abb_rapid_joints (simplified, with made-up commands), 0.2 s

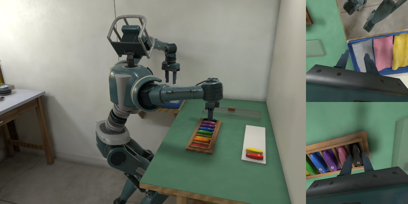R joints 109 53 -112 114 -82 79 -78, 414 -221 36, 0 1 -100, 69 72 0, 29. L joints 125 34 -95 120 -57 88 -69, 315 88 189, -1 -1 -100, -45 89 0, 45. Torso joints 266. Base. Camera -375 -1331 658, 34 87 -36, 93 -38 -3
T_ROB_R: MoveAbsJ [108.9,52.6,-112.4,114.2,-82.1,78.7,-77.8], v10, fine, tool0;
T_ROB_R: g_MoveTo 29.1;
T_ROB_L: MoveAbsJ [125.4,34.2,-95.2,120.4,-57.0,88.1,-68.8], v10, fine, tool0;
T_ROB_L: g_MoveTo 45.3;
Set_torso [265.7];
Set_base [0.0,0.0,0.0];

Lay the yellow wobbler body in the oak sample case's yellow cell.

T_ROB_R: g_MoveTo 37.1;
Set_base [-0.1,0.1,0.0];
